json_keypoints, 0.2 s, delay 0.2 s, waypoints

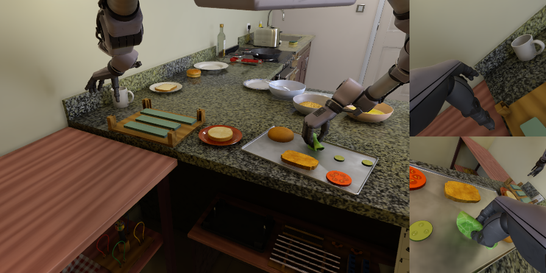R 153 -438 24, 0 1 -100, 38 92 0, 2, tips 16 36 123, 21 53 125, 5 53 124, -11 49 122, -29 51 109. L 734 152 163, 18 14 -97, -87 -45 -22, 96, tips 15 12 123, 26 -105 124, 5 -106 125, -16 -106 122, -40 -102 103. Base. Camera -383 378 530, 75 -47 -47, -53 -85 -1
{"right": {"points": [152.7, -438.2, 143.9, 148.4, -447.7, 23.8, 156.8, -427.5, 23.9], "thumb": [15.7, 36.3, 123.4], "index": [21.0, 53.1, 124.7], "middle": [5.0, 53.4, 124.5], "ring": [-11.0, 49.4, 122.0], "little": [-28.8, 50.7, 109.5]}, "left": {"points": [712.8, 135.1, 280.2, 683.9, 126.0, 150.4, 784.4, 177.8, 176.3], "thumb": [15.0, 12.0, 123.1], "index": [25.9, -105.4, 124.4], "middle": [5.0, -106.2, 125.3], "ring": [-16.1, -106.4, 121.7], "little": [-39.7, -102.0, 103.2]}, "base": [0.0, 0.0, 0.000]}

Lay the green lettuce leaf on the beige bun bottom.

{"right": {"points": [152.6, -438.5, 169.1, 148.4, -447.4, 49.0, 156.5, -427.9, 49.1], "thumb": [15.9, 37.7, 122.8], "index": [21.1, 51.7, 123.7], "middle": [5.0, 51.8, 124.6], "ring": [-11.1, 48.5, 121.9], "little": [-29.1, 50.2, 109.4]}, "left": {"points": [712.9, 134.7, 280.1, 683.4, 125.4, 150.4, 784.1, 177.1, 175.7]}, "base": [0.6, 0.0, -0.001]}
